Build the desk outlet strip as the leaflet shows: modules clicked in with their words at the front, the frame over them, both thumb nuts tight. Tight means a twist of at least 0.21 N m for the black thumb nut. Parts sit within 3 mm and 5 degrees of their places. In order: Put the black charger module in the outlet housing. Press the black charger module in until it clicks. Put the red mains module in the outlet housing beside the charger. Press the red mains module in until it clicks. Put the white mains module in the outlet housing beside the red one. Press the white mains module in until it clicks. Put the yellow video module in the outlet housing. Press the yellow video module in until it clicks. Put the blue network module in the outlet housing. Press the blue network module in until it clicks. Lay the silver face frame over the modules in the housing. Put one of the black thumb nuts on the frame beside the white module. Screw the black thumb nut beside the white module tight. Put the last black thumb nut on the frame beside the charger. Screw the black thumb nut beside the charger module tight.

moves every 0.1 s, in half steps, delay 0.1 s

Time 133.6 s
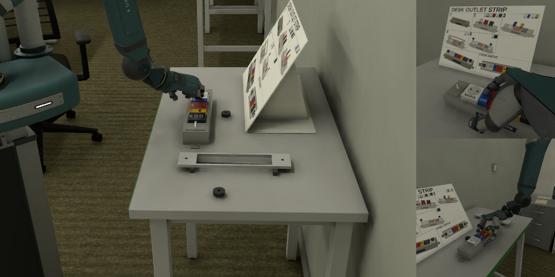C529 R479662593502578562600498499035t516512624i517581625m506543574e430539543

Ri497501500
hold
R497510503t500495500i496507500
R507490485499506504500i495509500
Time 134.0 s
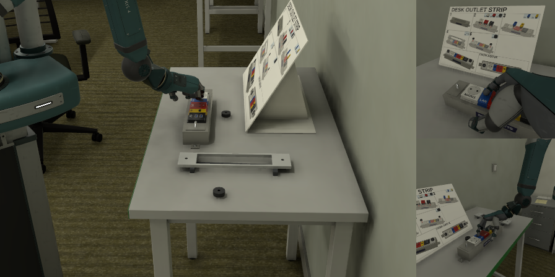C529 R479662593502579562600498499036t516511624i517580625m506543574e430539543

R520470460502510501500i495510500
R537460432507516495500i498505499
R545466413508522491500i502499500
R553476404508524491500
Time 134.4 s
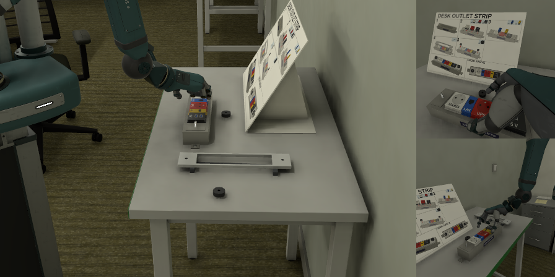C529 R486655580512576564599495488045t516507624i513589625m506543574e431534535

R555482401505524491500
R554482399503524490500i501499500
R552482401504522488500
R545486416503520490500
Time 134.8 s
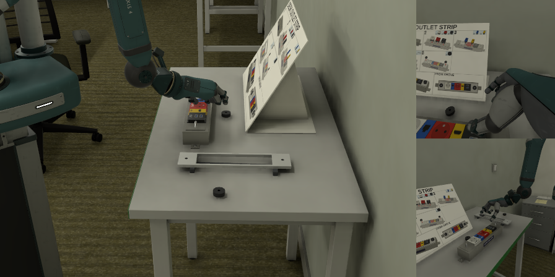C529 R498651560528572563595488471044t516507624i515587625m506543574e436533525

R536492434502516494500
R520496462
R507498485
hold
